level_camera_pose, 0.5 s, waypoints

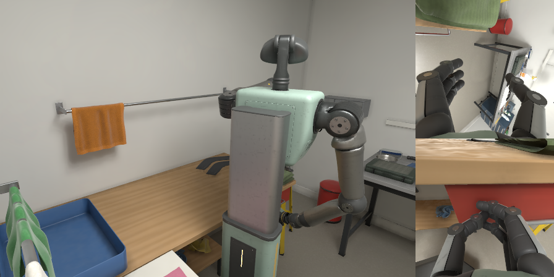R 339 856 1292, -52 29 80, 81 -12 57, 0, tips 0 -1 143, 23 -5 139, 0 10 148, -23 -2 143. L 482 550 1323, 53 71 46, 54 -70 47, 79, tips 0 49 145, 23 -48 147, 0 -48 147, -23 -48 147. Base. Camera 1550, 0 30 95, 100 -1 0
R585714573448529580581488557000t500500500i500500500m500500500r500500500 L620638581553571546554430547079t500500500i500500500m500500500r500500500 B500500500

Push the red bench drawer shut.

R587714568448530580581488558000t500519489i500498502m500482493r500495499 L620638581553571546554430547084t500503500i500497500m500497500r500497500 B500501501
